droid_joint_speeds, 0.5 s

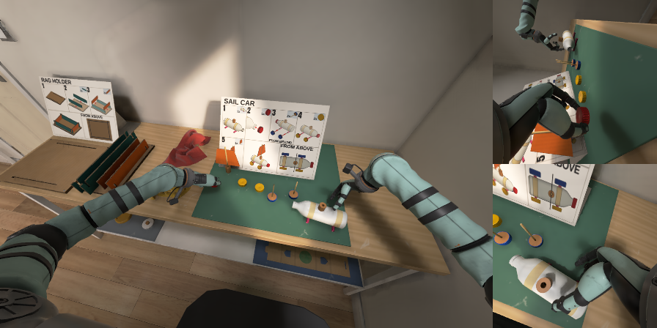R joints 42 44 -35 87 94 -97 85, 494 -198 89, -47 43 -77, 81 -15 -57, 50, tips 13 -3 104, 13 82 105, 5 37 62. L joints 25 54 -35 95 93 -37 -66, 514 234 64, 55 -4 -84, -15 98 -15, 16, tips 10 -18 104, 15 -56 106, 5 -38 53. Torso joints 266. Base. Head 11 42. Camera 127 17 642, 65 15 -74, 20 -98 -2

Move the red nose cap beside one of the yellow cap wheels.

[0.00, 0.00, 0.00, 0.00, 0.01, 0.00, 0.00, 0.39, 0.000, 0.000, 0.000, 0.000, 0.000, 0.000, 0.000, 0.000, 0.000, 0.09, -0.24, -0.08, -0.33, 0.24, -0.16, -0.43, 0.98, 0.002, 0.011, 0.004, -0.002, -0.010, 0.005, 0.000, 0.000, 0.000, 0.000, 0.000, 0.000, 0.000, 0.00, 0.00]
